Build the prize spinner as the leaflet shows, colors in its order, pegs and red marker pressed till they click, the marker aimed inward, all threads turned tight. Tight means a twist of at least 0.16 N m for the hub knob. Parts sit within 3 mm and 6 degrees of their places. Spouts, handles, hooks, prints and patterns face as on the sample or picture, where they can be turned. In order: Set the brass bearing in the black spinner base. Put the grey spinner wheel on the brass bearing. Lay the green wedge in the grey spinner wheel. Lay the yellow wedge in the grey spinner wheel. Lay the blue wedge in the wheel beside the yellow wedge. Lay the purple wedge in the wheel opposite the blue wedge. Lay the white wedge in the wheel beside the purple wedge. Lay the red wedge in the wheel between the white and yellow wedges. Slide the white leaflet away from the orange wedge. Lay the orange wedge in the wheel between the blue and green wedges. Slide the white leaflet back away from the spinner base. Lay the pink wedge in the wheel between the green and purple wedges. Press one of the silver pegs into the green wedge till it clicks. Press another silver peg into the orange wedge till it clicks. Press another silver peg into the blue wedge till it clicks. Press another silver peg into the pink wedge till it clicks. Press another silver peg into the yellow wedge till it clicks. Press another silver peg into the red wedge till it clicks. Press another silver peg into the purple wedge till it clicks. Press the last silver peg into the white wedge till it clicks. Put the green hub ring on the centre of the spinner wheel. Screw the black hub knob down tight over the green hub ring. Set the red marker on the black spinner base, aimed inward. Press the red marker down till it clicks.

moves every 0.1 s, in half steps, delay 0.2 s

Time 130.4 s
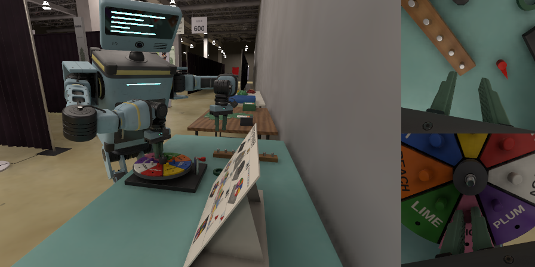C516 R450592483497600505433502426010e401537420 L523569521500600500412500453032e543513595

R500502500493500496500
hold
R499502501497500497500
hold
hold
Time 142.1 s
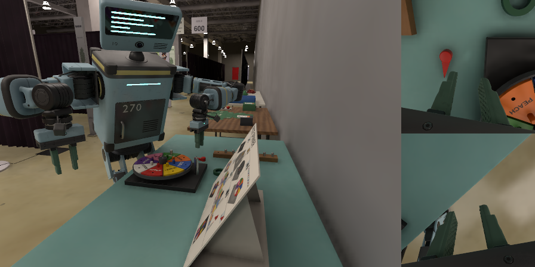C516 R400569399500600500433501426032e325516420 L504587508501600500460500409030e546524568

L601522567501488499500
L598520564501490499500
L580514551
L560510535500496500500
L532506518
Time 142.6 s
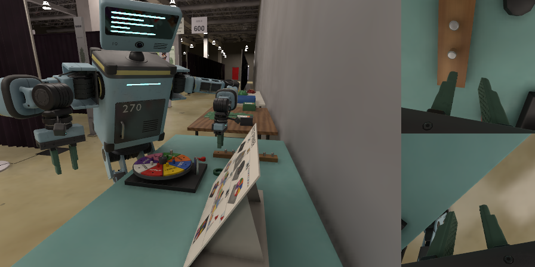C516 R400569399500600500433500426032e325516420 L527592523500600500467500405030e543521597

L510502507
hold
hold
L499510499
L499522499500502500500
L500530500
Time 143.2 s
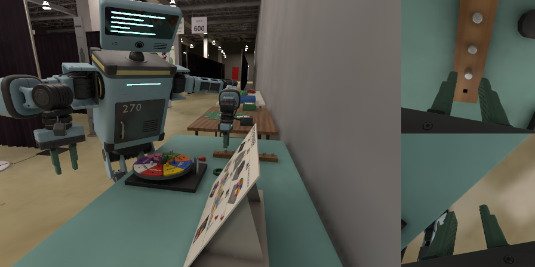C516 R400569399500600500433500426032e325516420 L531593525500600500468500405030e542521600

L500532500e502504491
L500524500
L501510499
L500504500
hold
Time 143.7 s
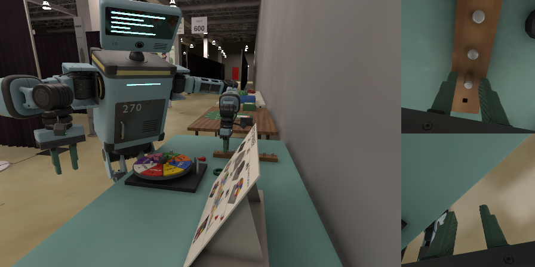C516 R400569399500600500433500426032e325516420 L531600525500600500468500405030e542522598

hold
L500500500500500497470
hold
L499500499500500500500
hold
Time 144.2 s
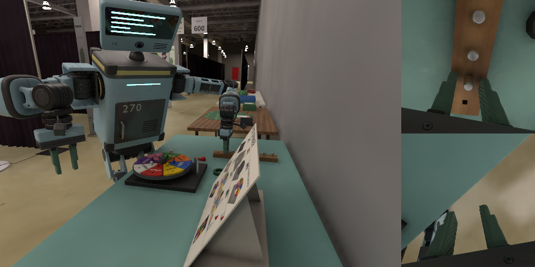C516 R400569399500600500433500426032e325516420 L531600525501600500468501405024e542522598

hold
hold
L500498500
L500490500
L500480500
L500470500
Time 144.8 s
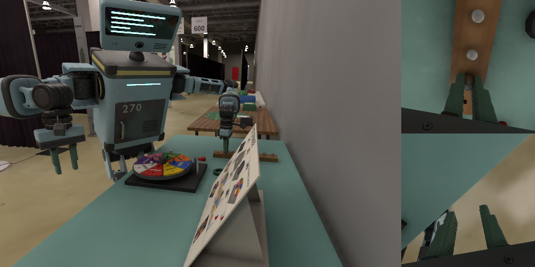C516 R400569399500600500433500426032e325516420 L531599525501600500468500405012e542522598

L500464500
L500476500
hold
hold
hold
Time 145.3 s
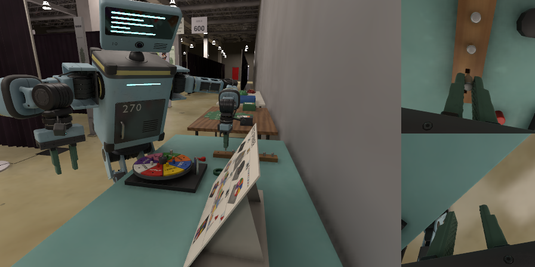C516 R400569399500600500433500426032e325516420 L531593525501600500468501405012e542520599

L500500500
L491496492
L475492480
L448486462
L422480440
L404478427e517508394
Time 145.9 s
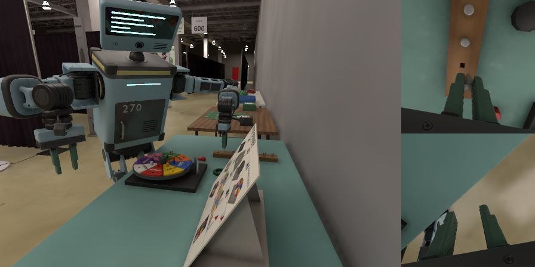C516 R400569399500600500433500426032e325516420 L525591521501600500468501405012e543521594

L397478423e511508378
L397480423e500510371
L397484423e489512369
L398486422499502501500e476512365
L398492424e464516370
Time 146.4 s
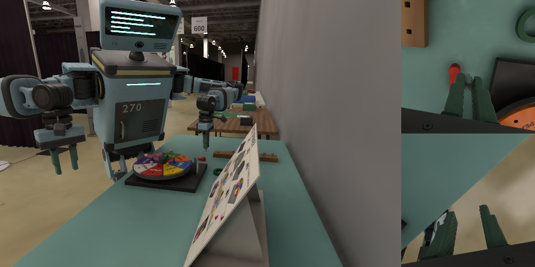C516 R400569399500600500433500426032e325516420 L499586500502600500468501405012e545524561

L410496435e460512389
L437498454
L465500473
L485500489
hold
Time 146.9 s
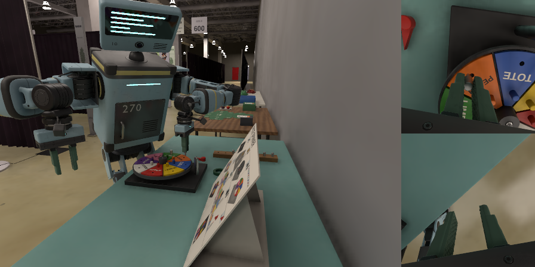C516 R400569399500600500433500426032e325516420 L479585485502600500467500406012e537527536

hold
hold
L501504499
L501508499
L500512500
L500512500
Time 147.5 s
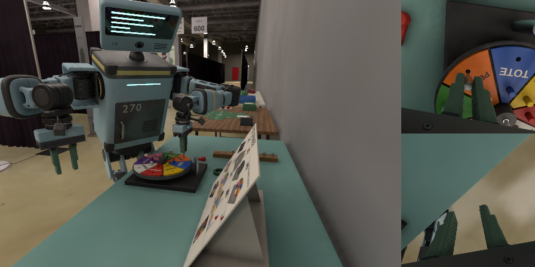C516 R400569399500600500433500426032e325516420 L478585485501600500467500406012e536528536

L500514500
L500514500
hold
L501504501501500499500
hold
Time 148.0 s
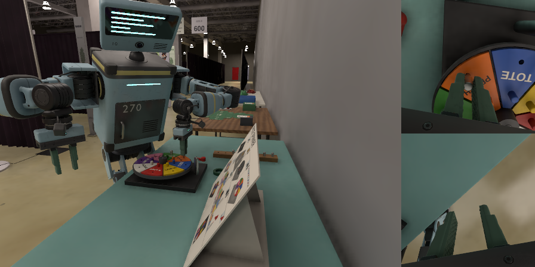C516 R400569399500600500433500426032e325516420 L478588485501600499467500406012e536529536

hold
L500510500
L501518501
L499522501
L499520501
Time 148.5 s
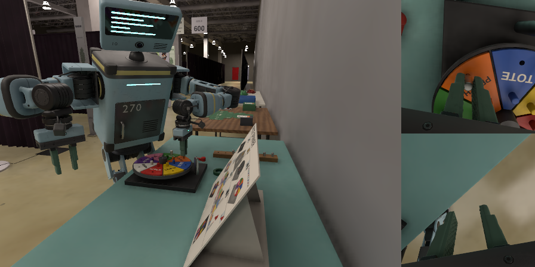C516 R400569399500600500433500426032e325516420 L479589485502600500467501406012e536530535

L499524501
L499526501
L499520501
hold
L499510501
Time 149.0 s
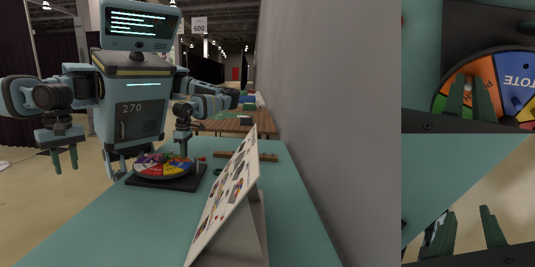C516 R400569399500600500433500426032e325516420 L479592485502600499467500406012e536531536

L499502501
L499498501
L499494501
hold
hold
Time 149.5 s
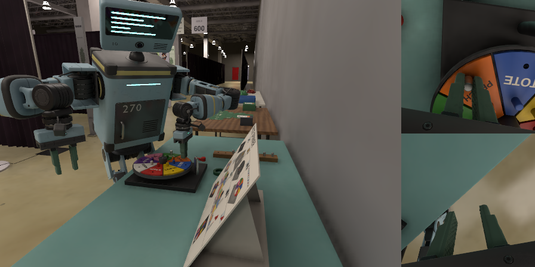C516 R400569399500600500433500426032e325516420 L478591485502600500467501406012e536531536

hold
L500500500500500500511
hold
hold
hold
L504500498
